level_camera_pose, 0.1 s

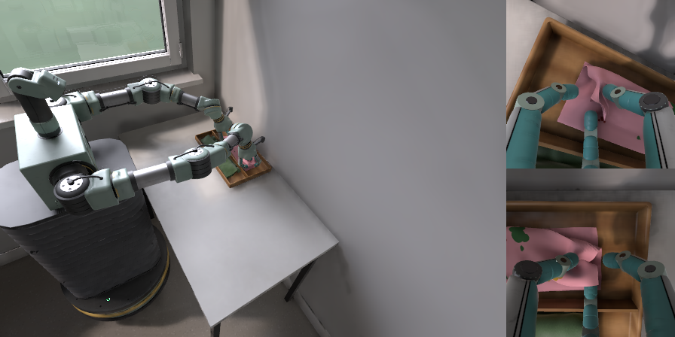R 97 974 930, 27 95 18, 8 16 -98, 35, tips 0 -25 147, 22 13 146, -22 13 147. L -17 976 1124, 38 89 24, 92 -37 -8, 34, tips 0 25 147, 22 -13 147, -22 -12 146. Base. Camera 1788, 8 73 67, 99 -11 0
R524743483527595518508516402035t500500500i500500500m500500500 L496744531538589524592463492034t500500500i500500500m500500500 B500500500

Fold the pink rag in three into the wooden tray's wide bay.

R524743481527595518507516402035 L494743532538589524592463491035i501500500m500499500
